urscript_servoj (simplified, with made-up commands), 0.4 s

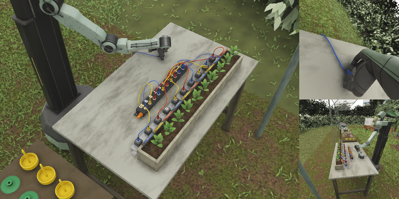R joints -30 42 61 38 -103 -96, 554 415 798, 8 7 -99, -68 73 0, 2, tips 23 40 129, 25 69 130, 8 54 76, -13 51 67. Torso joints 552. Base. Camera 1405 -924 2270, -37 52 -77, 81 58 0
servoj([-0.5267, 0.7331, 1.0607, 0.6707, -1.7996, -1.6779])
rq_move(250)
set_thumb([0.023, 0.040, 0.129])
set_index([0.025, 0.069, 0.130])
set_middle([0.008, 0.054, 0.076])
set_ring([-0.013, 0.051, 0.067])
set_torso([0.552])
set_base([0.000, 0.000, 0.0000])

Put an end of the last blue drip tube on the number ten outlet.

servoj([-0.5268, 0.7329, 1.0590, 0.6703, -1.7975, -1.6795])
rq_move(216)
set_thumb([0.022, 0.030, 0.129])
set_index([0.022, 0.083, 0.131])
set_middle([0.008, 0.051, 0.086])
set_ring([-0.013, 0.049, 0.077])
set_base([0.000, 0.000, 0.0004])
